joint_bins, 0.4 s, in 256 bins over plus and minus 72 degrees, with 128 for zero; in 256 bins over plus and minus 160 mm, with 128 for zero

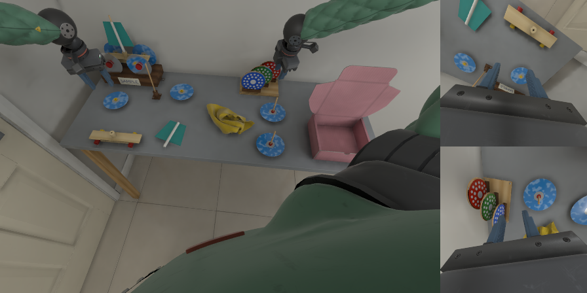R joints -36 111 7 116 73 -49 -31, 645 -583 203, 25 -14 -96, -94 22 -27, 36. L joints 107 26 -125 91 -72 57 -142, 848 70 243, 3 -10 -99, 31 95 -8, 55. Torso joints 804. Base. Camera 127 -37 749, 48 -25 -84, -46 -89 0

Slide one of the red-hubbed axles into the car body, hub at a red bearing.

138 122 112 137 97 136 106 83 125 136 127 136 117 118 122 128 129 128 128 128
